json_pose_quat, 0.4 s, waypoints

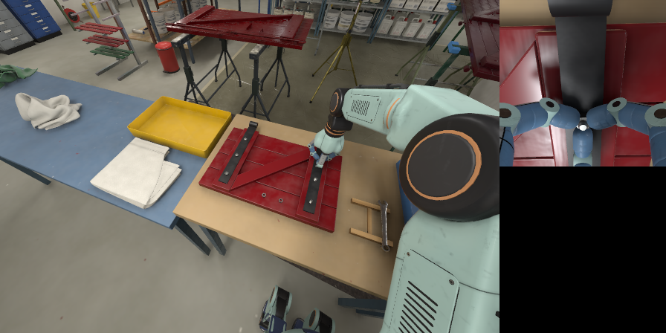R 526 202 44, -1 0 -100, -42 -91 1, 8, tips 0 -12 132, 10 7 132, -10 6 132. Base. Camera 40 243 582, 52 27 -81, 46 -89 0
{"arm": {"position": [0.526, 0.202, 0.044], "rotation": [0.003, 0.977, -0.215, -0.002], "gripper": 0.008, "thumb": [0.000, -0.012, 0.132], "index": [0.010, 0.007, 0.132], "middle": [-0.010, 0.006, 0.132]}, "base": [0.000, 0.000, 0.000]}

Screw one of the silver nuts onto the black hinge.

{"arm": {"position": [0.524, 0.204, 0.044], "rotation": [0.004, 0.890, -0.456, 0.000], "gripper": 0.000, "thumb": [0.000, -0.006, 0.128], "index": [0.002, -0.001, 0.125], "middle": [-0.002, 0.000, 0.124]}}
